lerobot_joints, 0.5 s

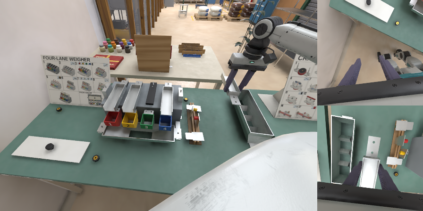R joints 87 86 -81 86 90 -96 -144, 390 -567 986, 0 1 -100, 59 81 1, 50. L joints 127 78 -101 125 111 -106 50, 320 335 1091, 0 0 -100, 1 -100 0, 61. Torso joints 389. Base. Head -27 46. Camera 141 -37 1359, 61 -32 -72, -46 -89 0
{"right_j1.pos": 87.0, "right_j2.pos": 86.0, "right_j3.pos": -81.1, "right_j4.pos": 86.2, "right_j5.pos": 89.7, "right_j6.pos": -95.7, "right_j7.pos": -144.0, "right_grip.pos": 39, "left_j1.pos": 127.1, "left_j2.pos": 78.1, "left_j3.pos": -101.3, "left_j4.pos": 125.0, "left_j5.pos": 111.2, "left_j6.pos": -105.9, "left_j7.pos": 49.6, "left_grip.pos": 48, "t1.pos": 388.9, "forward.pos": 0.0, "left.pos": 0.0, "turn_left.pos": 0.0, "pan.pos": -27.2, "tilt.pos": 46.3}

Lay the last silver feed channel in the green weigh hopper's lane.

{"right_j1.pos": 95.2, "right_j2.pos": 77.5, "right_j3.pos": -82.9, "right_j4.pos": 89.6, "right_j5.pos": 91.2, "right_j6.pos": -102.1, "right_j7.pos": -96.4, "right_grip.pos": 36, "left_j1.pos": 126.4, "left_j2.pos": 78.2, "left_j3.pos": -100.5, "left_j4.pos": 125.0, "left_j5.pos": 111.1, "left_j6.pos": -106.0, "left_j7.pos": 49.6, "left_grip.pos": 48, "t1.pos": 388.9, "forward.pos": 0.0, "left.pos": 0.0, "turn_left.pos": 0.0, "pan.pos": -27.2, "tilt.pos": 46.3}
